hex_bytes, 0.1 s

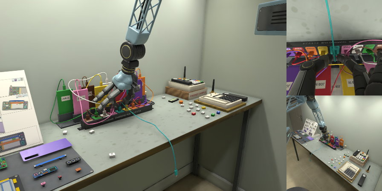R -111 335 973, -24 94 24, -81 -6 -58, 11, tips 0 -16 176, 30 124 157, 0 18 178, -30 124 158. Base. Camera 1231, 0 29 96, 100 0 0

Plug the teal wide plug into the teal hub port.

8018037B9800800800ECB800800800800800800800800800800800800800800800
